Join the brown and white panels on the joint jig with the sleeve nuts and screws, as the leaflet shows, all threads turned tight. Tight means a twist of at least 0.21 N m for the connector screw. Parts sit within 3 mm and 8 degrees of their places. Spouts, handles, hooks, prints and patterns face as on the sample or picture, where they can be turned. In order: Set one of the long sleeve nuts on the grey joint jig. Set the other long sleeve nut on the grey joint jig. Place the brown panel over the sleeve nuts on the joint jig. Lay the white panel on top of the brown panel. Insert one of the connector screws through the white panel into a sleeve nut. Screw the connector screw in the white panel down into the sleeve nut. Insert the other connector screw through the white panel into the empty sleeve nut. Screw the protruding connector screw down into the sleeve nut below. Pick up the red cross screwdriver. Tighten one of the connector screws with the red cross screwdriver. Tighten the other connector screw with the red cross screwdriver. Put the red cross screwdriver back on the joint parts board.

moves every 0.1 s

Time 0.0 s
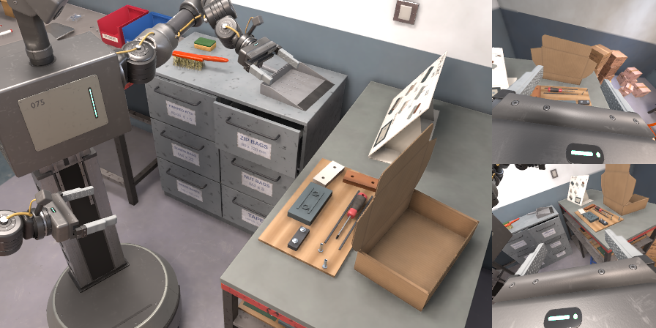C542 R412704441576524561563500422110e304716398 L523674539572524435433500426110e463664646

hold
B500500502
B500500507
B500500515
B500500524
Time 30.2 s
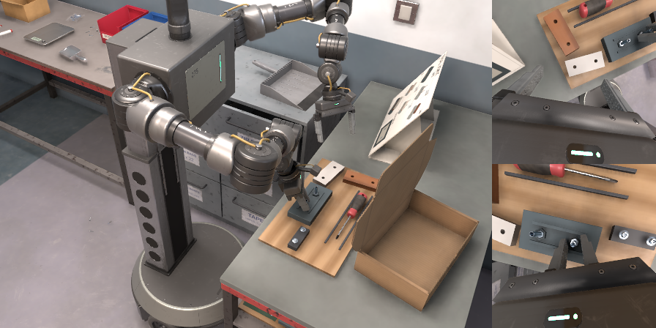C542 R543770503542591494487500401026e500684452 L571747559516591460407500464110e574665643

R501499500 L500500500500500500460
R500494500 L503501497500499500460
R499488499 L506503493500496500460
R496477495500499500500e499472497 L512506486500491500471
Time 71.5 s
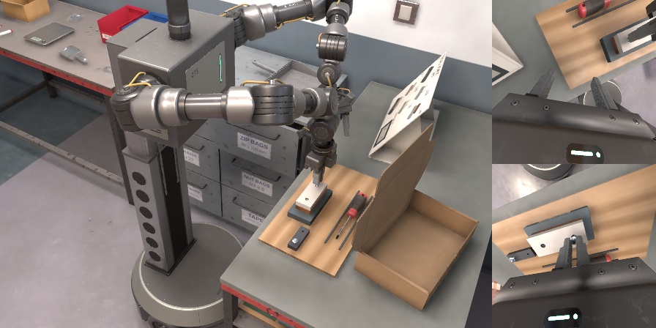C542 R552759518500600500560500580009e511660480 L571747558515591460407500464068e574664642

R499506500
R499505500
R500505500
R500505500
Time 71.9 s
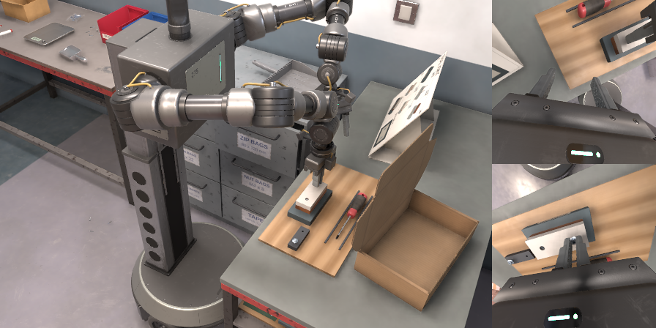C542 R551761518500600500560500580009e511662480 L571747558515591460407500464068e574664642

R500505500
R500500500
hold
hold
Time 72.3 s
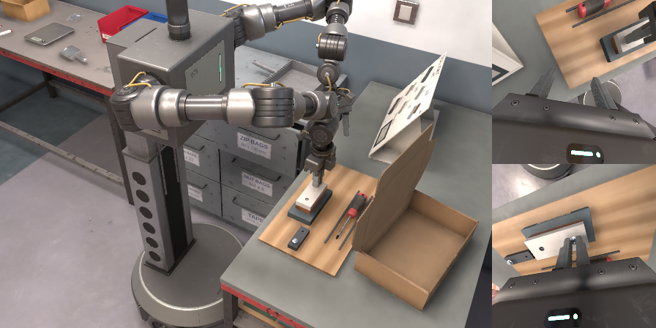C542 R551761518500600500560500580009e511662481 L571747558515591460407500464068e574664642

hold
hold
hold
R500500500500522500500
R500500500500544500500
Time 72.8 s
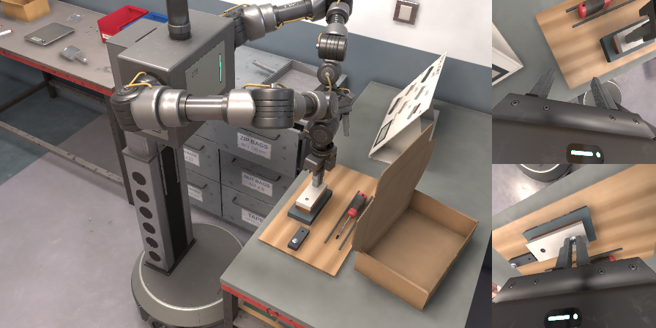C542 R551761518500600500572500570009e511663480 L571747558515591460407500464068e574664642

R500500500501559500500
R500500500501561500500
R500500500501562500500
R500500500500561500500e500507497
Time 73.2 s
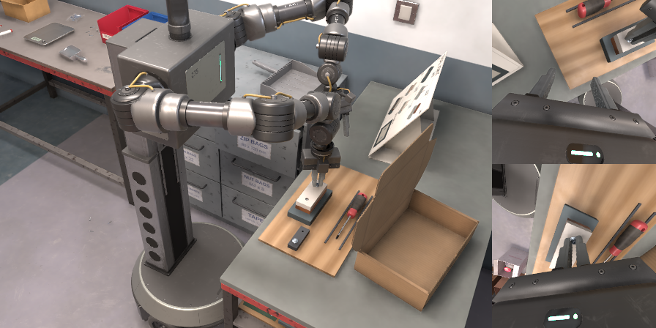C542 R551761518500600500600500497009e512668478 L571747558515591460407500464068e574664642

R500500500500562500500e500502499
R500500500500561500500e500498501
R499500500500561500500e500498501
R499500500500561500500e500498501
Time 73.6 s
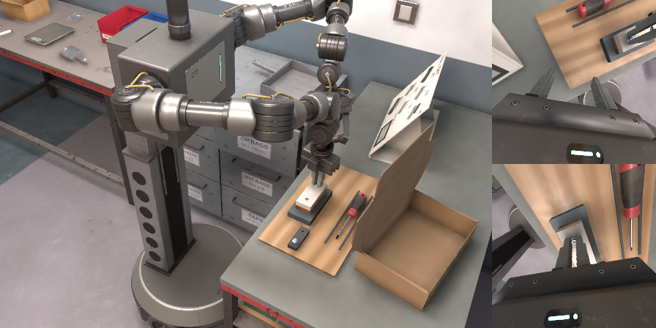C542 R551761518500600500568500426009e512669478 L571747558515591460407500464068e574664642

R499500500500561500500e500500500
R500500500501562500500e500502499
R500500500501561500500e500502499
R500500500500561500500e500503499
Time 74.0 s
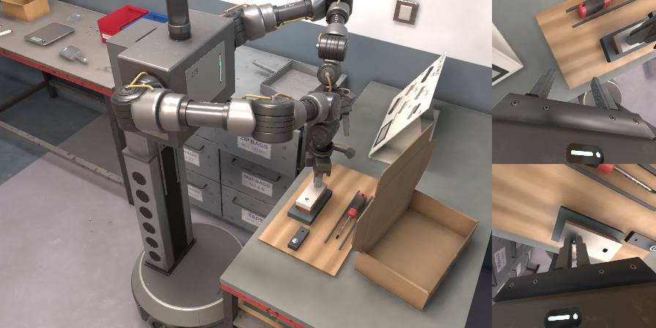C542 R551761518500600500493500400009e511669477 L571747558515591460407500464068e574664642

R500500501500561500500e500498501
R500500501500561500500
R500500501500562500500e500498501
R500500500501562500500e500500500
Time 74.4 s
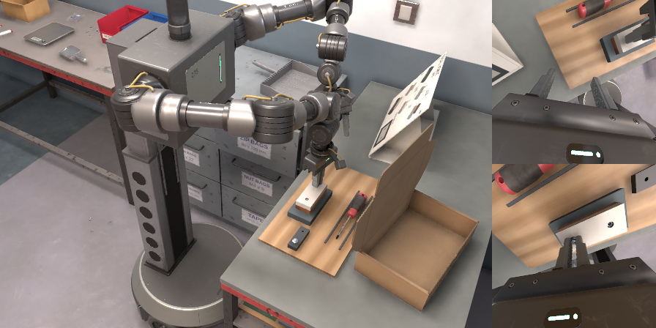C542 R551761518500600500424500436009e512669477 L571747558515591460407500464068e574664642

R500500500501561500500e500496501
R500500500501561500500e500502499
R500501501500562500500e500500500
R500501501500562500500e500503499
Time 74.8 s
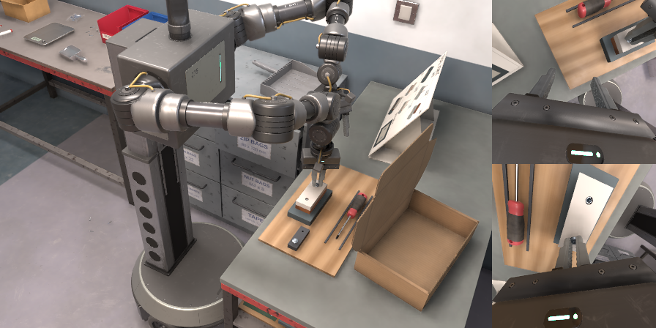C542 R551761518501600500401501510009e512669477 L571747558515591460407500464068e574664642

R500501500500561500500e500500500
R500501500501561500500e500500500
R500501500501561500500e500500500
R500501500501562500500e500500500
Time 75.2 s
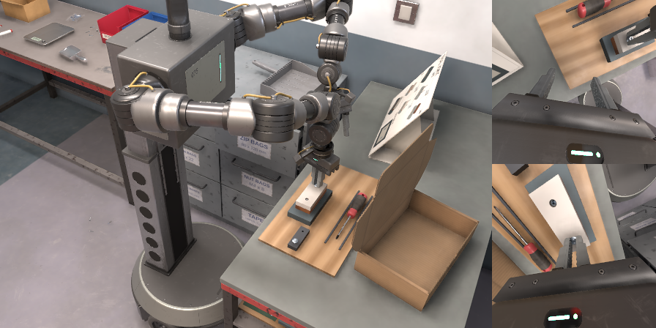C542 R551761518501600500438501579009e512669478 L571747558515591460407500464068e574664642

R500501500501562500500e500503499
R500501500501561500500
R500501500501562500500e500512496
R500501500501558500500e500506498
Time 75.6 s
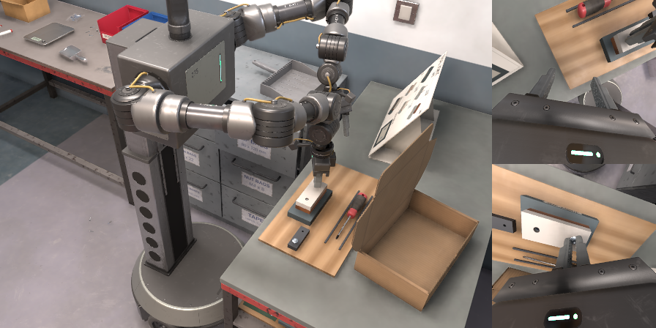C542 R551761518501600500514500599009e512671477 L571747558515591460407500464068e574664642

R500501500501539500500
hold
hold
R500501500500500500500
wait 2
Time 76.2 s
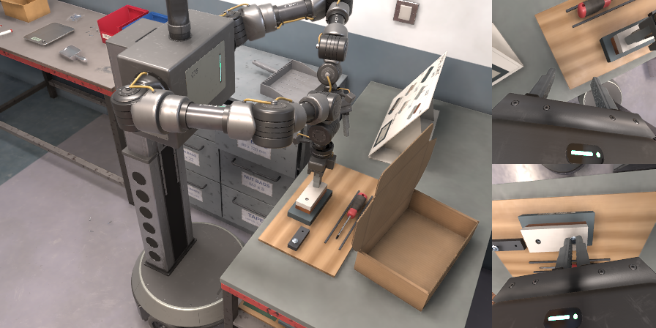C542 R551761518501600500538500593009e512671477 L571747558515591460407500464068e574664642

R500501500500500501513
hold
hold
hold
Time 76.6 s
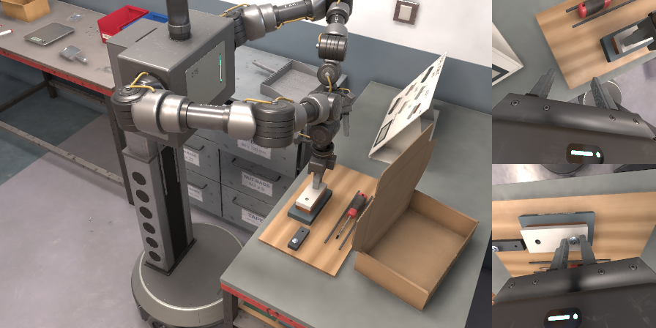C542 R551762518500600500538500592022e512672477 L571747558515591460407500464068e574664642

R500499500500487499500e500494502
R500499500500465499500
R500499500500446500500
R500500500500438500500e500484507
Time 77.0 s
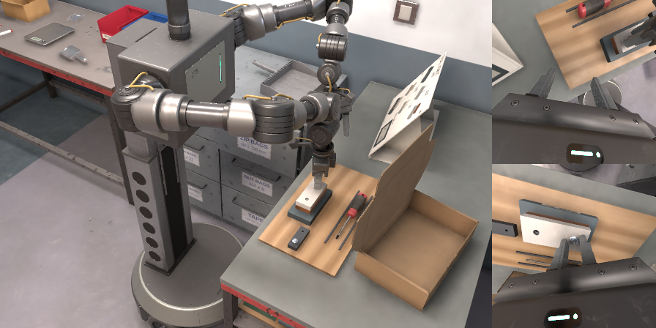C542 R552761518501600500501500600022e512669478 L571747558515591460407500464068e574664642

R500500500500437500500
R499500500500437500500
R499500500500436500500e499483508
R500499500500437500500
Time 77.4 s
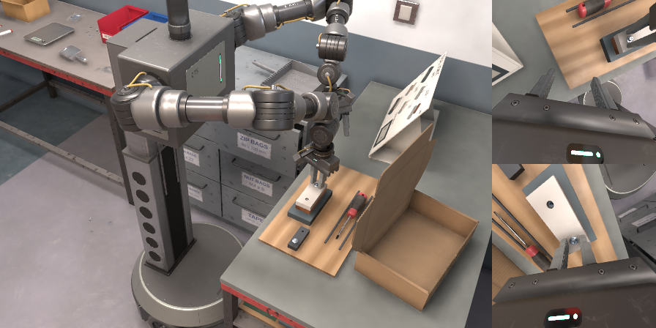C542 R551762518500600500435500576022e511663480 L571747558515591460407500464068e574664642

R500499500500436500500
R500499500500437499500e500492506
R499500500500437499500e500496503
R500500500500437499500e500498501
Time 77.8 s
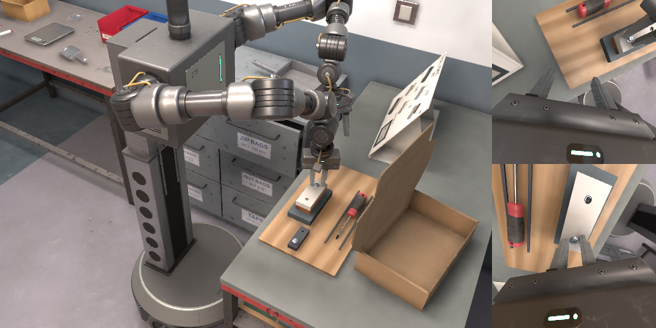C542 R551761518500600500400500493022e511658483 L571747558515591460407500464068e574664642

R500500500499437500500e500500501
R500500500499437500500
R499500500500437500500e500500500
R500500500500436500500e500501498
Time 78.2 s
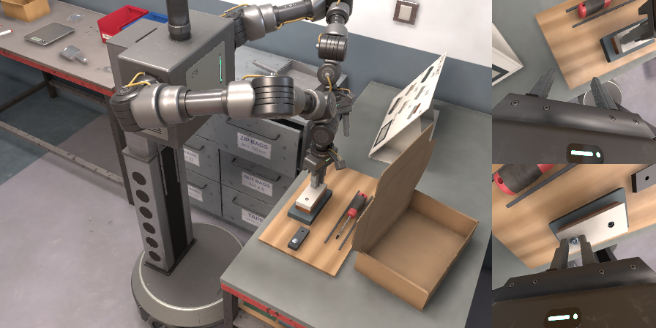C542 R551761518500600500438500422022e511657484 L571747558515591460407500464068e574664642

R500500500500437500500e500502498
R500500499500436499500e500501499
R500500500500437499500e500499500
R500500500500436500500e500499500
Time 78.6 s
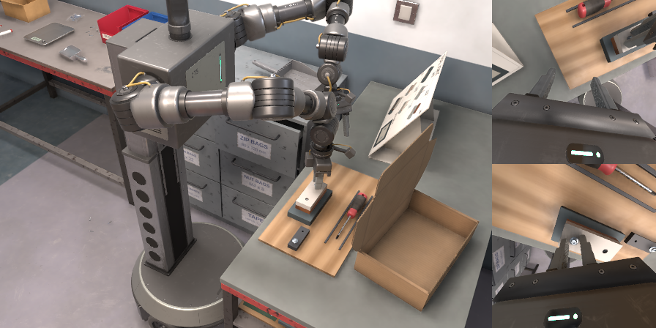C542 R552761518500600500515500401022e511658483 L571747558515591460407500464068e574664642

R499500500499436500500e500501500
R499500500499436500500e500501500
R500500500500437500500e500499501
R500500500500436500500e500499500
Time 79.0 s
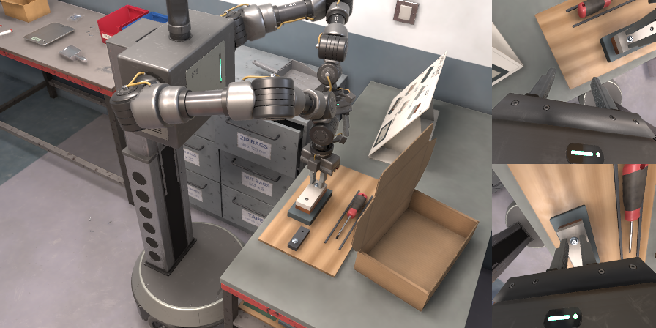C542 R551761518500600500583500444022e511658484 L571747558515591460407500464068e574664642

R500500500500436500500e500501499
R500500500500436500500e500500500
R500500500500436500500e500500500
R500499500500437500500e500498502
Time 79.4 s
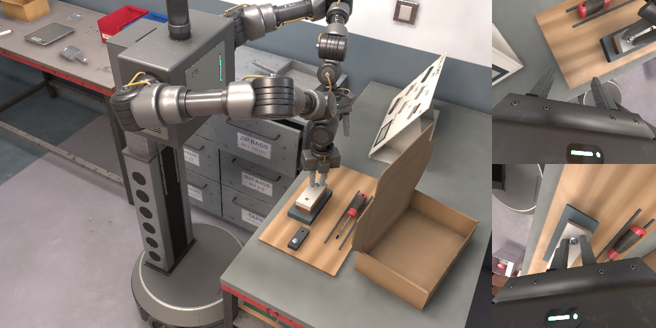C542 R551762518500600500597500525022e511658484 L571747558515591460407500464068e574664642

R500499500500437500500
R500500500500437500500
R499500500500449499500
R499500500500471499500
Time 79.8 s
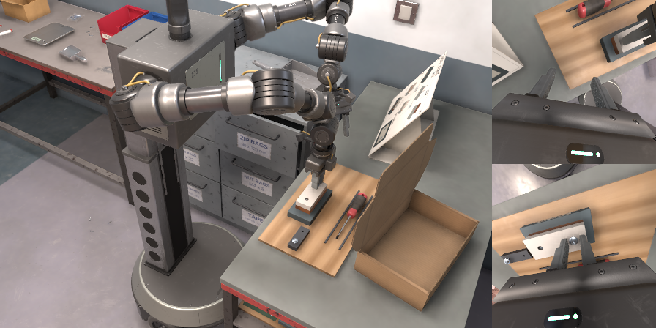C542 R551762518500600500551500586022e511655486 L571747558515591460407500464068e574664642

hold
hold
R500500500500500500486
hold
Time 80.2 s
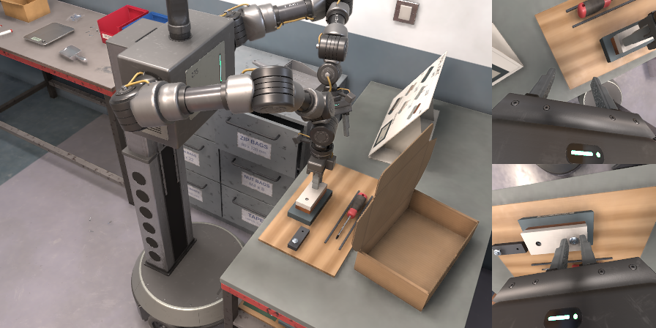C542 R551761518501600500543499590022e511654486 L571747558515591460407500464068e574664642

hold
hold
hold
R500500500500500500497
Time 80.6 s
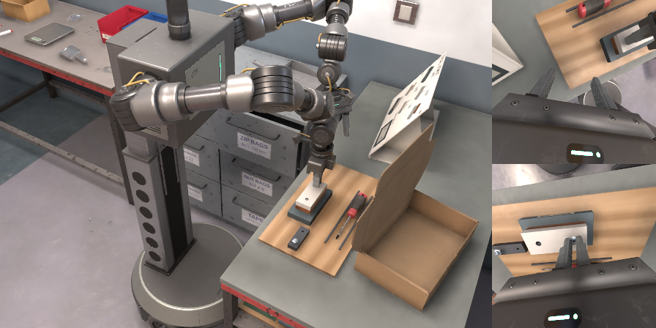C542 R551761518501600500543499590009e511654487 L571747558515591460407500464068e574664642

hold
hold
R500501500500523500500
R500501500500547501500
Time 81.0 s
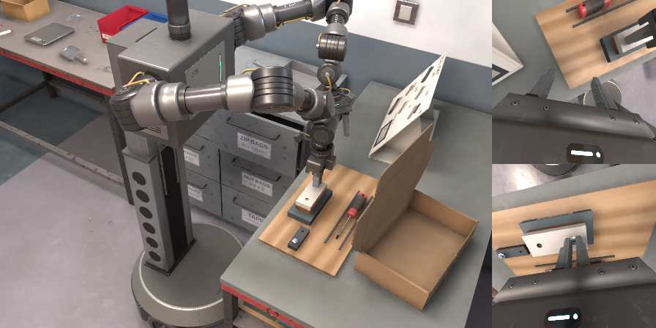C542 R551761518501600500557500582009e511654486 L571747558515591460407500464068e574664642

R500501500501562500500
R500501500501564500500
R500501500501564500500
R500501500501564500500
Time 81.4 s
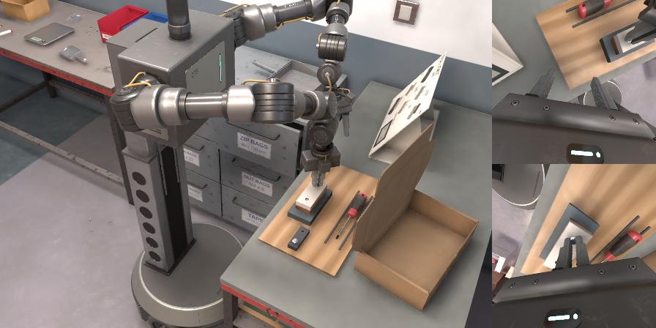C542 R551761518501600500599499514009e511660482 L571747558515591460407500464068e574664642

R500501500500564500500
R500501500500564500500
R500501500501564500500
R500501500501564500500
